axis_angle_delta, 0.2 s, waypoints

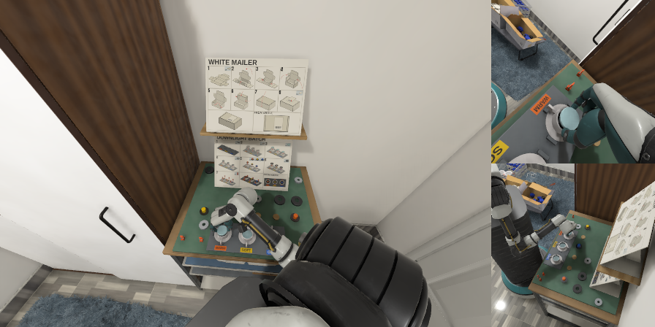R 370 -215 58, 0 0 -100, 62 79 0, 25, tips 15 19 124, 15 74 125, 6 45 62, -10 42 56, -22 42 51. Base. Head -43 42. Camera 52 -61 754, 54 -50 -67, -68 -73 0

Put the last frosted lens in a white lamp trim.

position: 0.0 0.0 0.0; gripper: 2.7; thumb: 0.0 -0.2 0.0; index: 0.0 0.2 0.0; middle: 0.0 0.0 0.0; ring: 0.0 0.0 0.0; little: 0.0 0.0 0.0
base: 0.0 0.0 0.0
